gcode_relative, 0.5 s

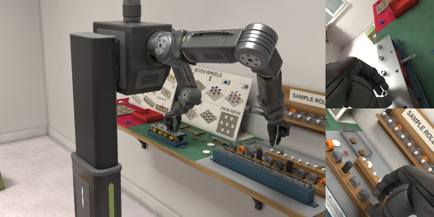R 401 -380 151, 0 0 -100, 96 29 0, 16, tips 12 25 104, 20 54 105, 5 54 106, -8 33 55, -18 33 50. L 345 129 70, 0 0 -100, 30 -95 0, 9, tips 14 -26 104, 20 -48 105, 6 -49 106, -9 -35 47, -19 -35 43. Base. Camera -706 -1219 640, 57 78 -27, 81 -59 1

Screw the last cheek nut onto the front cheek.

T1 G91 G1 X0.0 Y0.0 Z0.0 A0.0 B0.0 C0.0 S16.4
T2 G91 G1 X-0.5 Y-0.1 Z6.1 A-0.1 B0.2 C56.6 S18.1
T2 M100 (thumb) -1.3 0.1 0.0
T2 M100 (index) 0.0 -4.1 0.0
T2 M100 (middle) -0.1 -3.5 -0.5
T2 M100 (ring) 0.1 1.2 6.4
T2 M100 (little) 0.7 2.7 4.9
